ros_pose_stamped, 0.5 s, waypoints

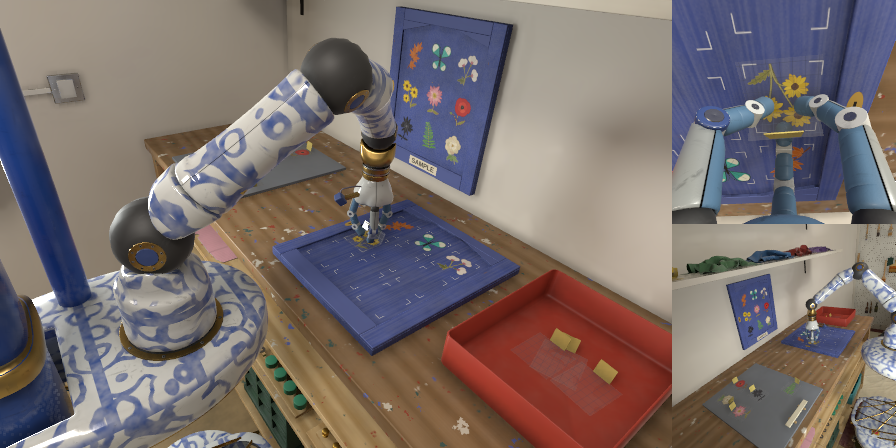R 543 81 33, 0 2 -100, 54 84 1, 22, tips 0 -20 147, 17 10 147, -16 9 147. Base. Camera -36 -562 593, 51 68 -53, 81 -58 3
pose: {position: {x: 0.5430, y: 0.0809, z: 0.0328}, orientation: {x: -0.283, y: -0.959, z: -0.008, w: 0.000}}
gripper: {position: 0.0225}
thumb: {thumb_x: 0.0000, thumb_y: -0.0198, thumb_z: 0.1468}
index: {index_x: 0.0174, index_y: 0.0098, index_z: 0.1472}
middle: {middle_x: -0.0156, middle_y: 0.0090, middle_z: 0.1470}
base: {forward: 0.0000, left: 0.0000, turn_left: 0.000}

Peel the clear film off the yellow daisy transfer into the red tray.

pose: {position: {x: 0.5495, y: 0.0817, z: 0.0329}, orientation: {x: -0.298, y: -0.955, z: -0.005, w: -0.002}}
gripper: {position: 0.0025}
thumb: {thumb_x: 0.0000, thumb_y: -0.0103, thumb_z: 0.1468}
index: {index_x: 0.0066, index_y: 0.0044, index_z: 0.1464}
middle: {middle_x: -0.0065, middle_y: 0.0036, middle_z: 0.1462}
base: {forward: 0.0000, left: 0.0001, turn_left: 0.000}
